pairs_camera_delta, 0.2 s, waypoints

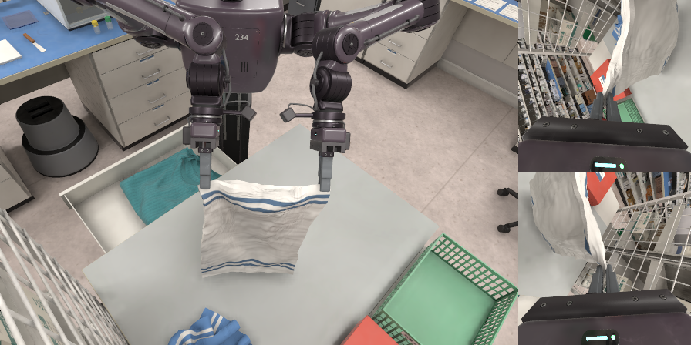R -111 20 683, -4 99 13, 6 13 -99, 5. L 138 27 701, -3 99 13, -6 -13 99, 5. Base. Camera 1816, 7 -61 -79

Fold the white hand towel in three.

R: position x=+0 y=+29 z=+25 rotation rx=+0.0 ry=+0.1 rz=+0.3 grip=+2 | L: position x=+0 y=+29 z=+25 rotation rx=+0.1 ry=+0.0 rz=+0.3 grip=+1 | base forward=+0 left=+0 turn_left=+0.1
